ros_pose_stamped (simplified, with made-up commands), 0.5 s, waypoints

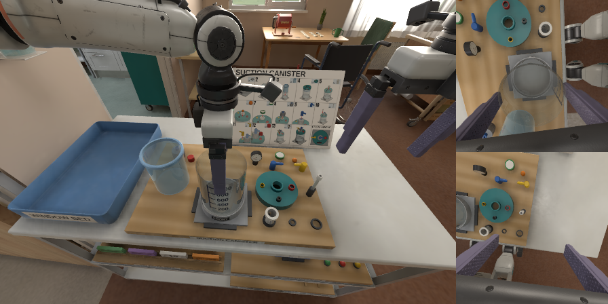R 408 -279 274, 0 0 -100, -2 -100 0, 128. L 416 31 191, 0 0 -100, -100 -2 0, 119. Base. Head 3 45. Camera 152 4 503, 71 3 -71, 5 -100 0
right_pose: {position: {x: 0.4079, y: -0.2794, z: 0.2743}, orientation: {x: -1.000, y: 0.011, z: 0.001, w: 0.001}}
right_gripper: {position: 0.1280}
left_pose: {position: {x: 0.4161, y: 0.0315, z: 0.1913}, orientation: {x: -0.714, y: 0.700, z: 0.002, w: 0.000}}
left_gripper: {position: 0.1194}
base: {forward: 0.0000, left: 0.0000, turn_left: 0.000}
head: {pan: 0.046, tilt: 0.785}

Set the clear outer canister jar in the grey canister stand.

right_pose: {position: {x: 0.4078, y: -0.2786, z: 0.2742}, orientation: {x: -1.000, y: 0.012, z: 0.001, w: 0.001}}
left_pose: {position: {x: 0.4161, y: 0.0315, z: 0.1693}, orientation: {x: -0.715, y: 0.700, z: 0.002, w: 0.000}}
left_gripper: {position: 0.1134}
head: {pan: 0.044, tilt: 0.783}
